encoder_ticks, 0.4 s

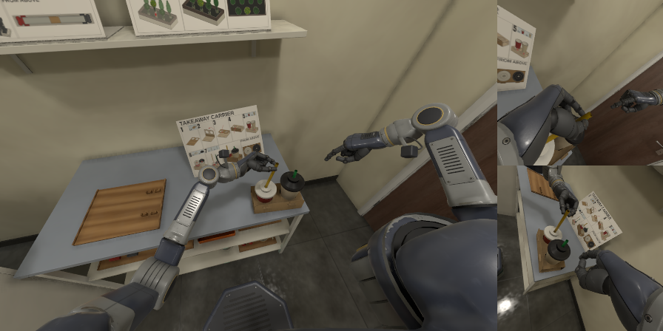R joints 90 71 -66 85 98 -89 -52, 409 -450 283, 0 0 -100, 72 69 0, 0, tips 33 78 95, 29 110 122, 6 40 64, -10 37 59, -22 37 55. L joints -9 31 -25 72 82 -47 17, 477 -207 262, -42 -89 -17, -91 42 1, 1, tips 15 -34 124, 16 -55 125, 7 -44 67, -9 -40 59, -21 -40 53. Torso joints 660. Base. Camera 109 -21 719, 64 -16 -75, -24 -97 0
3072,2859,1302,3014,3163,1034,1460,0,33,78,95,29,110,122,6,40,64,-10,37,59,-22,37,55,1941,2402,1759,2865,2978,1509,2237,1,15,-34,124,16,-55,125,7,-44,67,-9,-40,59,-21,-40,53,660,0,0,2048

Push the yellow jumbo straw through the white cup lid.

3072,2859,1302,3014,3163,1034,1459,0,33,78,95,29,109,121,6,40,64,-10,38,59,-22,37,55,1937,2376,1819,2811,3140,1480,2112,1,16,-46,120,18,-45,120,7,-45,63,-9,-41,57,-21,-41,52,660,0,0,2048
